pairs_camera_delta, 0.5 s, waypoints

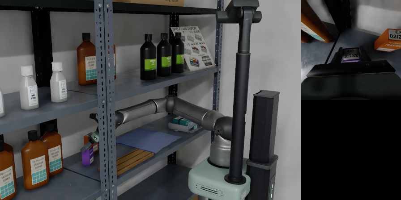R -320 236 1647, -69 66 31, 21 -23 95, 51. Base. Camera 1554, 0 -97 -23

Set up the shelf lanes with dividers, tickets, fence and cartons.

position x=+0 y=-9 z=-2 grip=-10 | base forward=+0 left=+0 turn_left=+0.0
